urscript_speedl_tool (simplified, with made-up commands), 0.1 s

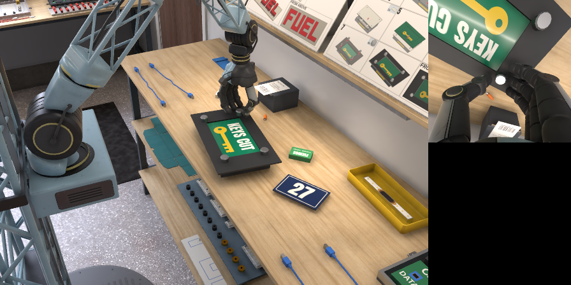R 76 787 1333, 0 100 0, -71 0 70, 31, tips 0 -28 176, 30 26 178, 0 26 178, -30 26 178. Camera 869, -1 57 82, 100 2 0

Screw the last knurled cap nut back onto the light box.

speedl(in_tool([-0.004, 0.004, 0.000, 0.00, 0.00, -1.84]), a=5)
rq_move(203)
set_thumb([0.000, 0.000, 0.000])
set_index([0.000, 0.000, 0.000])
set_middle([0.000, 0.000, 0.000])
set_ring([0.000, 0.000, 0.000])
